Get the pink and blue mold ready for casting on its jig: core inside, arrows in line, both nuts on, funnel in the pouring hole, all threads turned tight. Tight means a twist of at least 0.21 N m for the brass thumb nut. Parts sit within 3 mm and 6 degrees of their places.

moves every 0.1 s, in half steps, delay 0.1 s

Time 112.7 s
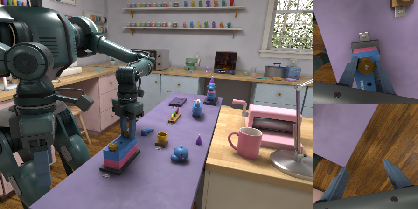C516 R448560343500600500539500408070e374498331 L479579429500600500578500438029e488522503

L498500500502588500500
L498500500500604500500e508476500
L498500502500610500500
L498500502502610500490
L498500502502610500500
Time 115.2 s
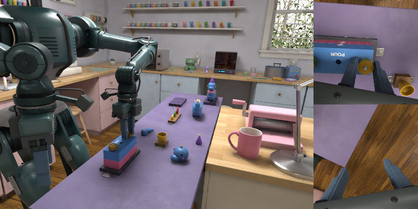C516 R448560343500600500539500408070e374498331 L480579429501600499533500594028e491506500

L500500500500494500490
hold
L500500500500500500500
L500500500500504500500
L500500500500508500500
L500500500500510500500
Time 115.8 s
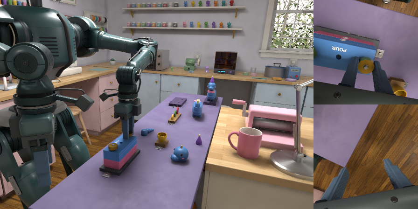C516 R448560343500600500539500408070e374498331 L480579429500600499533500595027e491507500

L500500500500510500500
L500500500500510500500
L500500500500512500500
L500500500500514500500
L500500500500500500500
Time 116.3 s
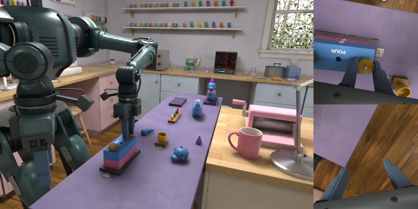C516 R448560343500600500539500408070e374498331 L480579429500600499541500591027e491506500

hold
L500500500500496500500
hold
hold
L500500500500498500515
hold
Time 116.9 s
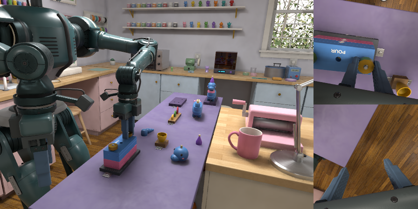C516 R448560343500600500539500408070e374498331 L480579429501600499540500592027e491507500

hold
hold
L500498500
L500480502
L504458504500500500520
